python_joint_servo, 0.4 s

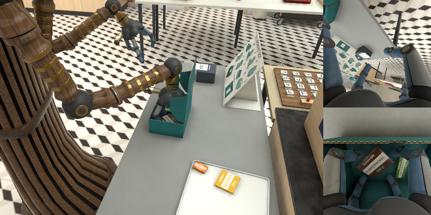R joints -19 12 -10 89 2 -101 0, 569 11 25, 0 0 -100, 88 48 0, 105, tips 0 -64 179, 66 0 179, 0 60 179, -65 0 179. L joints 0 -23 30 141 22 -87 -26, 447 421 212, 55 5 -83, -83 13 -54, 61, tips 0 41 179, 146 0 157, 0 -40 179, -146 0 158. Torso joints 503. Base. Camera 485 -975 841, 3 80 -60, 100 -4 0
right.servo_j([-0.339, 0.214, -0.167, 1.548, 0.034, -1.757, 0.005])
right.gripper.move(0.105)
right.move_thumb(0.000, -0.064, 0.179)
right.move_index(0.066, 0.000, 0.179)
right.move_middle(0.000, 0.060, 0.179)
right.move_ring(-0.065, 0.000, 0.179)
left.servo_j([0.000, -0.399, 0.516, 2.460, 0.377, -1.524, -0.448])
left.gripper.move(0.061)
left.move_thumb(0.000, 0.041, 0.179)
left.move_index(0.146, 0.000, 0.157)
left.move_middle(0.000, -0.040, 0.179)
left.move_ring(-0.146, 0.000, 0.158)
torso.move(0.503)
base.move(0.000, 0.000, 0.000)

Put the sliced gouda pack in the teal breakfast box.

right.servo_j([-0.339, 0.215, -0.167, 1.556, 0.035, -1.767, 0.006])
right.gripper.move(0.107)
right.move_index(0.064, 0.000, 0.179)
right.move_middle(0.000, 0.063, 0.179)
right.move_ring(-0.064, -0.001, 0.179)
left.move_index(0.147, 0.000, 0.157)
left.move_middle(0.000, -0.041, 0.179)
